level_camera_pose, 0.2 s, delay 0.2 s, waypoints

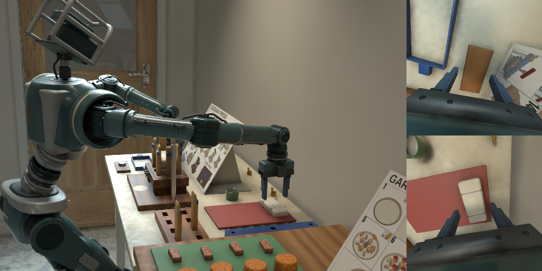R 260 589 1469, 1 100 -1, 95 -1 32, 68. L -126 623 1920, 0 100 0, 93 0 36, 72. Base. Camera 658, 1 26 97, 100 -3 0
R565647617501600499595499532068 L469656730500600500593500536072 B500500500

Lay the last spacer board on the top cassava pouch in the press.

L469661730500600500593500536047 B499500500
